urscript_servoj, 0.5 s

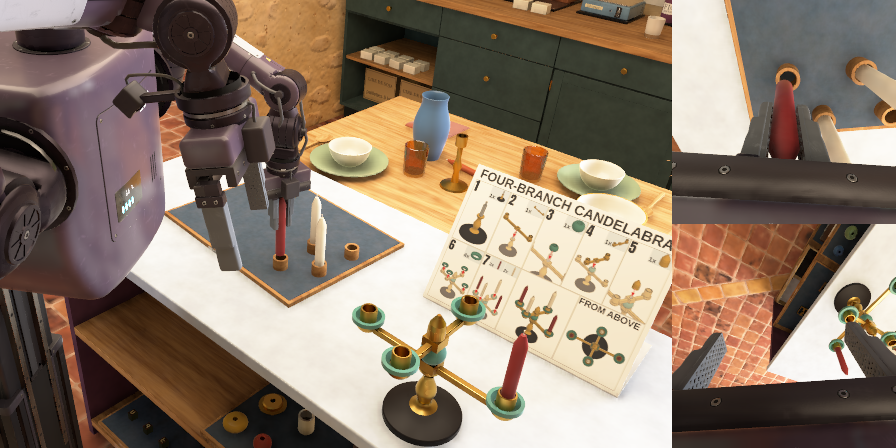R joints 169 40 -110 138 -67 52 -170, 298 -115 495, 20 0 -98, 0 100 0, 110. L joints 73 113 -105 119 -60 -9 44, 221 483 133, 0 0 -100, 76 66 0, 20. Torso joints 838. Base. Camera 446 -691 866, -8 85 -52, 99 13 6
servoj([2.9443, 0.6899, -1.9235, 2.4049, -1.1617, 0.9074, -2.9668]) # right
rq_move(0) # right
servoj([1.2707, 1.9640, -1.8303, 2.0800, -1.0440, -0.1504, 0.7752]) # left
rq_move(208) # left
set_torso([0.838])
set_base([0.000, 0.000, 0.0000])

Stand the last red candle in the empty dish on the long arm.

servoj([2.9430, 0.6882, -1.9242, 2.4035, -1.1610, 0.9063, -2.9670]) # right
servoj([1.2655, 1.7651, -1.7737, 2.2366, -1.1330, -0.2536, 1.1241]) # left
rq_move(255) # left
set_base([0.000, 0.000, -0.0001])
